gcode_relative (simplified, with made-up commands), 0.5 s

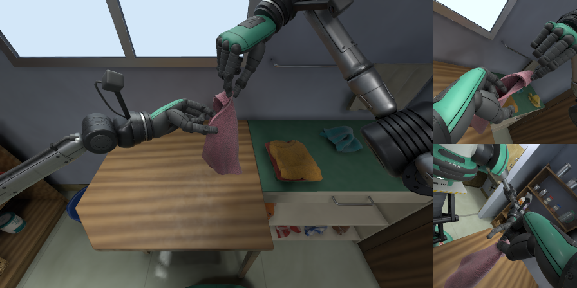R 439 -33 1202, -15 21 -97, -56 79 26, 0, tips 18 40 123, 17 54 124, 7 45 63, -10 43 56, -22 42 51. L 424 6 1132, -11 -95 -28, -99 11 0, 18, tips 15 -24 124, 15 -70 125, 6 -44 74, -10 -40 66, -22 -39 60. Base. Head 0 41. Camera 109 0 1375, 71 0 -70, 0 -100 0

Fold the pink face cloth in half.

T2 G91 G1 X-0.2 Y8.0 Z-37.1 A2.1 B-0.4 C-4.3 S18.3
